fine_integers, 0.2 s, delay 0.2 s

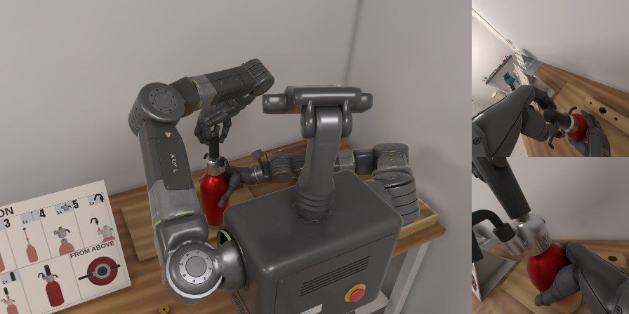R 454 2 121, -11 83 -55, 99 14 1, 90, tips 15 -2 125, 20 109 122, 4 98 127, -13 99 123, -28 99 105. L 459 -8 315, 2 1 -100, -36 -93 -2, 22, tips 15 -28 124, 25 -64 126, 6 -65 125, -10 -40 64, -21 -39 57. Base. Camera -443 359 1002, 71 -34 -61, -43 -90 1
45443,179,12098,-14857,-17226,-8090,9047,1451,-219,12544,2029,10854,12189,405,9803,12701,-1260,9943,12288,-2789,9913,10495,45942,-755,31488,-30737,5801,-206,2150,1515,-2813,12409,2455,-6448,12558,592,-6479,12498,-981,-4035,6394,-2093,-3881,5731,0,0,0

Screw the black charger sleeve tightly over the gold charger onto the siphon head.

45379,210,12058,-14919,-17162,-7936,7580,1590,2459,12738,1964,9996,12483,373,8019,12650,-1252,9244,12376,-2785,9898,10502,45932,-678,31490,-27116,15642,-97,650,1591,-4448,12014,2302,-5500,12358,592,-5779,12298,-972,-4025,5920,-1993,-3981,5431,-3,17,-1
